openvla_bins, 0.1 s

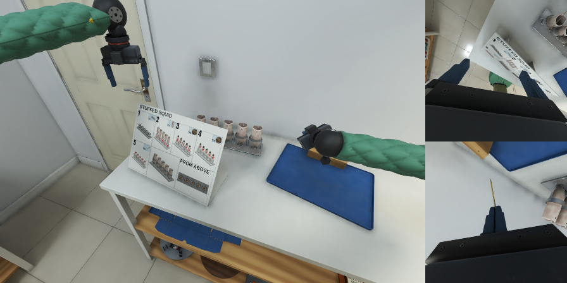R 393 -35 783, 13 -19 97, -84 50 21, 1. L -298 -212 675, 0 78 63, 100 0 0, 110. Base. Camera 637, 0 -77 -63

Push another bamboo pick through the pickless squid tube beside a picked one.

119 128 128 130 126 114 0 128 128 128 128 128 128 255 128 128 128
